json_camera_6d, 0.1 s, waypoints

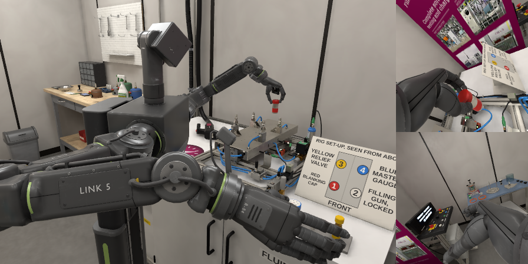R 163 124 394, 79 26 55, 48 29 -83, 81, tips 13 -10 103, 18 89 104, 3 90 105, -11 90 102, -24 88 86. L 357 -143 1234, 17 94 29, -97 12 20, 26, tips 13 -19 104, 20 -57 105, 6 -58 105, -8 -35 47, -18 -35 43. Base. Camera 650, 0 -94 -33
{"right": {"position": [0.163, 0.124, 0.394], "rotation": [0.372, -0.923, -0.102, 0.484, 0.286, -0.827], "gripper": 0.081, "thumb": [0.013, -0.010, 0.103], "index": [0.018, 0.089, 0.104], "middle": [0.003, 0.090, 0.105], "ring": [-0.011, 0.090, 0.102], "little": [-0.024, 0.088, 0.086]}, "left": {"position": [0.357, -0.143, 1.234], "rotation": [-0.150, 0.318, -0.936, -0.973, 0.119, 0.196], "gripper": 0.026, "thumb": [0.013, -0.019, 0.104], "index": [0.020, -0.057, 0.105], "middle": [0.006, -0.058, 0.105], "ring": [-0.008, -0.035, 0.047], "little": [-0.018, -0.035, 0.043]}, "base": [0.000, 0.000, 0.000]}

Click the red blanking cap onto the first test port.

{"right": {"position": [0.163, 0.124, 0.393], "rotation": [0.369, -0.924, -0.097, 0.489, 0.282, -0.826], "gripper": 0.081, "thumb": [0.013, -0.010, 0.103], "index": [0.018, 0.089, 0.104], "middle": [0.003, 0.090, 0.105], "ring": [-0.011, 0.090, 0.102], "little": [-0.024, 0.088, 0.086]}, "left": {"position": [0.311, -0.181, 1.335], "rotation": [0.201, 0.318, -0.926, -0.965, 0.227, -0.132], "gripper": 0.011, "thumb": [0.014, -0.038, 0.100], "index": [0.019, -0.050, 0.103], "middle": [0.005, -0.048, 0.102], "ring": [-0.008, -0.035, 0.048], "little": [-0.018, -0.035, 0.043]}, "base": [0.000, -0.001, -0.001]}
